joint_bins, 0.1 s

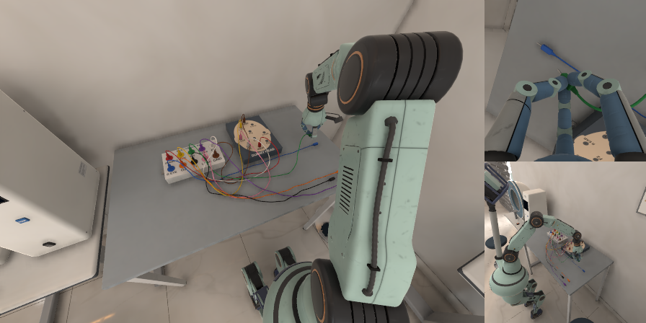R joints 29 26 89 -11 50 -114, 451 -319 111, -2 -26 -97, -4 97 -26, 3, tips 0 -5 144, 11 5 146, -11 5 146. Torso joints 208. Base. Head -22 52. Camera 45 182 629, 57 -23 -79, -37 -93 0

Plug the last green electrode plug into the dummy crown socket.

127 132 117 142 141 118 0 128 128 128 128 128 128 128 128 128 128 128 128 128 128 128
